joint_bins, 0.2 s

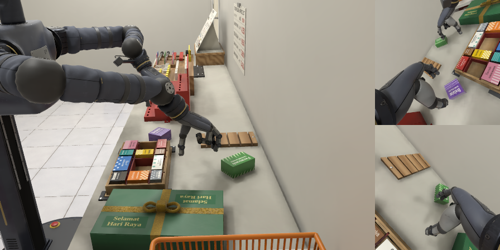R joints 95 45 -111 94 67 -43 44, 622 -196 82, -1 -1 -100, 95 31 -1, 88, tips 15 -5 124, 24 98 125, 6 99 125, -10 41 63, -22 40 56. L joints 86 39 -90 122 55 -69 60, 479 50 140, -1 0 -100, -88 48 1, 71, tips 15 -4 124, 24 -90 126, 6 -90 125, -10 -40 66, -21 -40 60. Torso joints 615. Base. Camera 629 -1097 535, -4 92 -38, 100 2 -4

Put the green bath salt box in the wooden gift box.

118 107 139 74 185 140 45 255 128 128 128 128 129 128 128 128 128 128 128 129 128 128 129 110 122 120 121 104 135 134 188 128 128 128 128 128 128 128 128 128 128 128 128 128 128 128 128 128 128 128
